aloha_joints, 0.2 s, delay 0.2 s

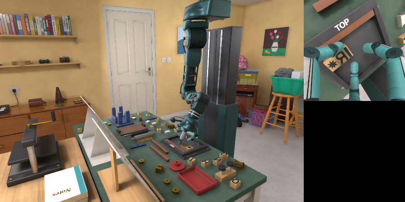R joints -66 -26 128 -32 -89 -156, 204 67 62, 2 -43 -90, -86 -47 21, 46, tips 0 -33 152, 24 14 151, -28 16 153. Torso joints 792. Base. Camera 784 806 526, -45 -85 -26, -88 48 -3
[-1.152, -0.450, 2.234, -0.553, -1.547, -2.726, 0.31, 0.000, -0.033, 0.152, 0.024, 0.014, 0.151, -0.028, 0.016, 0.153, 0.792, 0.000, 0.000, 0.000]

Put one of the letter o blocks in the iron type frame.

[-1.131, -0.366, 2.274, -0.596, -1.590, -2.764, 0.35, 0.000, -0.035, 0.153, 0.029, 0.017, 0.152, -0.030, 0.017, 0.153, 0.792, 0.000, 0.000, 0.000]
